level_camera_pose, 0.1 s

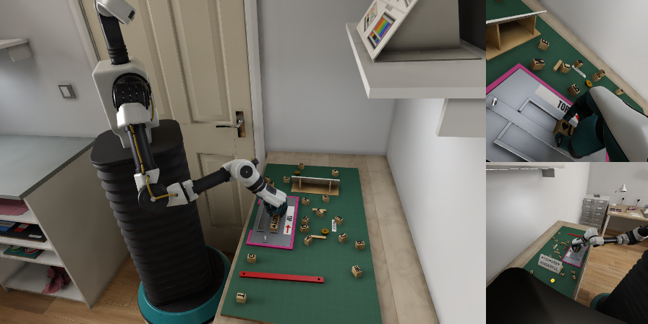R 60 746 836, 0 100 -1, 98 0 -22, 11, tips 16 28 124, 15 64 125, 6 45 63, -10 43 56, -22 42 51. Base. Camera 789, -4 52 85, 100 9 0
R515686459500600499598500478011t500500500i500500500m500500500r500500500l500500500 B500500500

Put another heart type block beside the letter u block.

R515687459500600499598500478015t500496500i500504500l501500500
